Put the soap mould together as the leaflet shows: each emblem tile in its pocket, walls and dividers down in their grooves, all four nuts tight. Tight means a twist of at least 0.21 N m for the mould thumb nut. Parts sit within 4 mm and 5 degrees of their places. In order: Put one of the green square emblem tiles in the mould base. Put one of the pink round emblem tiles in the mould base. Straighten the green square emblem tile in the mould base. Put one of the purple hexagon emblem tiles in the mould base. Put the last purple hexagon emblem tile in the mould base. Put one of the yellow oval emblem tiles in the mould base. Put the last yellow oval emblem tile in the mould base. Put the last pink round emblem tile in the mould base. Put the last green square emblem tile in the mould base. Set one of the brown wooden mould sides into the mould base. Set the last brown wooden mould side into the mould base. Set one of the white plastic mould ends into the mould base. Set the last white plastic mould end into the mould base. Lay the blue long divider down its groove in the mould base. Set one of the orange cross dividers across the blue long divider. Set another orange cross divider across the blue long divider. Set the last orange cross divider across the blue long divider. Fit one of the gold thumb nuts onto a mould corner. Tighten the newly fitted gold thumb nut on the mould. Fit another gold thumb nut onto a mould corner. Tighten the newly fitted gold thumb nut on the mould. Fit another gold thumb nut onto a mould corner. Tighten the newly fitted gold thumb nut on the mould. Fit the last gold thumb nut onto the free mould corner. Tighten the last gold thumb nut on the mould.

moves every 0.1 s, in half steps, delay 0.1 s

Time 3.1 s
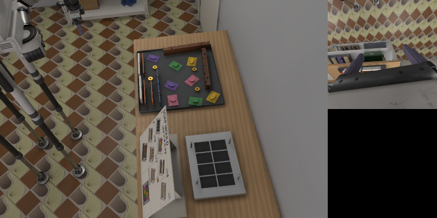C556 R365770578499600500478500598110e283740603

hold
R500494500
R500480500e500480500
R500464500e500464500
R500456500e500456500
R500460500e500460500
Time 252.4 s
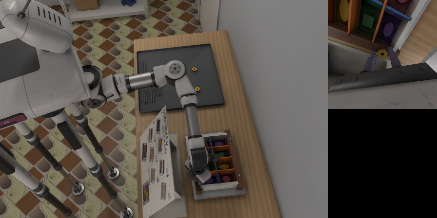C556 R515817369499600500571501429034e497734454

R500500500499414502500
R500500500500434500500
R500500500500462500500
hold
hold
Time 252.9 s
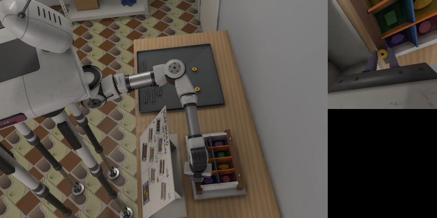C556 R515817369499600500599501490027e497733454

hold
hold
hold
R500500500500526500500
R500500500500554500500
R500500500500578500500
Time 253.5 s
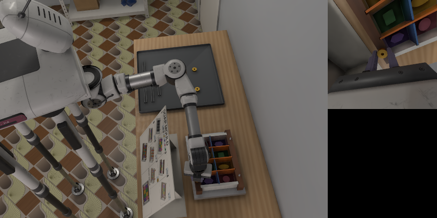C556 R515817369499600500597501478027e497733454

R500500500500594500500
R500500500501600498500
R500500500501602498500
R500500500503604499500
R500500500503604499500
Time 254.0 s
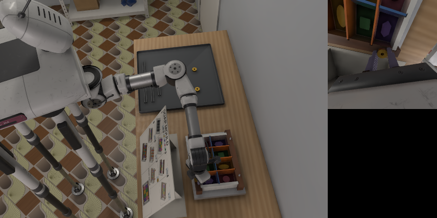C556 R515817369499600500545501411027e497734454

R500500500500602500500
R500500500500602500500
R500500500503602499500
R500500500503602499500
R500500500503604499500
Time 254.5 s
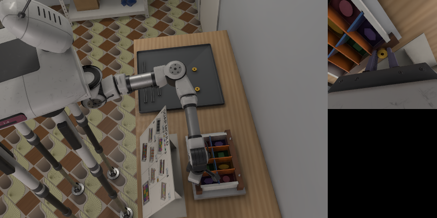C556 R515817369500600501453501412027e497736454

R500500500501604498500
R500500500501602498500
R500500500503602499500
R500500500503602499500
R500500500501600498500
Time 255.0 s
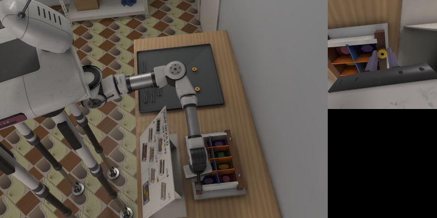C556 R515817369500600500401500488027e497737455

R500500500501586498500
R500500500501562498514
R500500500499512497508
R500500500499462497500
R500500500500426500500
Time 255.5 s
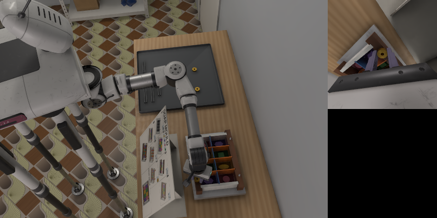C556 R515817369500600500406500533027e497737455

R500500500500406500500e500502500
R502500501498398499500
R500500500498398499500
R500498500500398500500
R500500500500398500500
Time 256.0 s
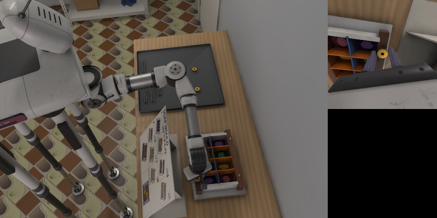C556 R515817369501600500414501449035e497737455

R500500500500398500500
R500500500500396500500
R500500500498396499500
R500500500498398499500
R500500500499398502500
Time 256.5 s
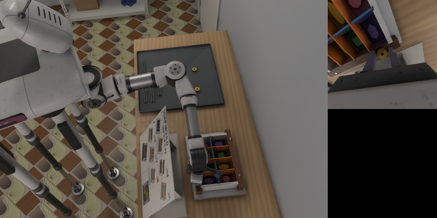C556 R515817369500600501493501400035e497735454

R500500500499398502500
R500500500500398500500
R500500500500398500500
R498500499498398499500
R500500500498400499484
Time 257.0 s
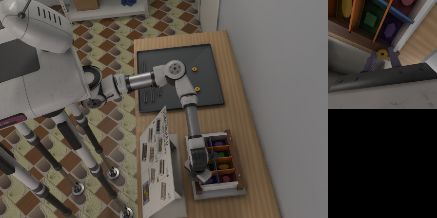C556 R515817369499600501577501436035e497734454

R500500500499414502500
R500500500499434502500
R500500500500462500500
hold
hold
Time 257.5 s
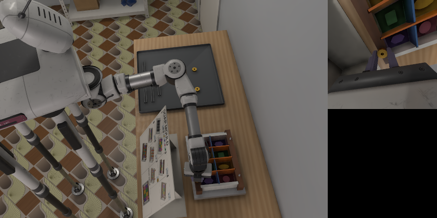C556 R515817368499600500600501491026e497733454

hold
R500500500500500500492
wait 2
R500500500500526500500
R500500500500554500500e501512504
R500500500500578500500
R500500500501594498500
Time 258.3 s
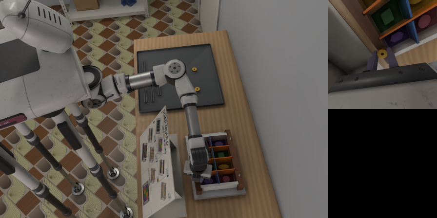C556 R515817368499600500596501472026e497734454

R500500500501600498500
R500500500503602499500
R500500500500604500500
R500500500500604500500
R500500500503602499500
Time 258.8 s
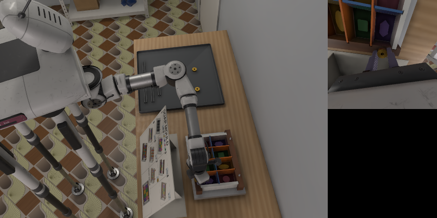C556 R515817369500600501545501411026e497735454

R500500500501602498500
R500500500501602498500
R500500500503602499500
R500500500502602501500
R500500500503604499500
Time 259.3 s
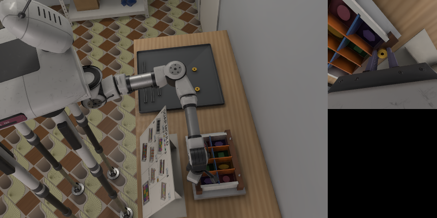C556 R515817369500600501445501417026e497736454

R500500500501604498500
R500500500500602500500
R500500500501602498500
R500500500501600498500
R500500500500586500500
